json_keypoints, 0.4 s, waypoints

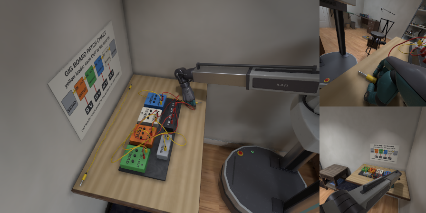R 640 -81 6, -36 -16 -92, -39 92 -1, 9, tips 17 28 104, 18 68 105, 6 36 87, -9 32 79, -18 32 70. Base. Camera 548 820 902, 25 -64 -72, -94 -35 -1
{"arm": {"points": [683.2, -62.2, 116.5, 645.7, -94.7, 6.2, 634.3, -67.6, 6.1], "thumb": [17.3, 27.9, 104.0], "index": [17.5, 68.1, 104.8], "middle": [6.2, 36.4, 86.6], "ring": [-9.1, 31.9, 78.7], "little": [-17.9, 31.9, 70.0]}, "base": [0.0, 0.0, 0.000]}

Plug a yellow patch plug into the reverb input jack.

{"arm": {"points": [683.0, -62.5, 115.0, 644.3, -92.0, 4.8, 635.5, -71.0, 4.6], "thumb": [17.3, 32.9, 104.0], "index": [17.6, 63.4, 104.6], "middle": [6.2, 36.6, 86.8], "ring": [-9.2, 31.7, 78.1], "little": [-17.6, 32.1, 70.5]}}
